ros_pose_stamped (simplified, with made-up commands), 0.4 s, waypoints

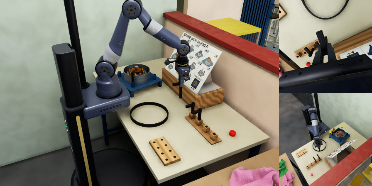R 423 -231 234, 1 -1 -100, 28 96 -1, 14. Base. Camera -369 -1248 965, 39 76 -53, 88 -47 -2
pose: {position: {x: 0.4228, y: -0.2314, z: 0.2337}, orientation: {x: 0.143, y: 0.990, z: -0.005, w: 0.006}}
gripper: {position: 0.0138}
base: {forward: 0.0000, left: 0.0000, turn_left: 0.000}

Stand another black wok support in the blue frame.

pose: {position: {x: 0.4364, y: -0.0846, z: 0.2275}, orientation: {x: 0.216, y: 0.976, z: -0.006, w: 0.003}}
gripper: {position: 0.0000}
base: {forward: 0.0001, left: 0.0000, turn_left: 0.000}
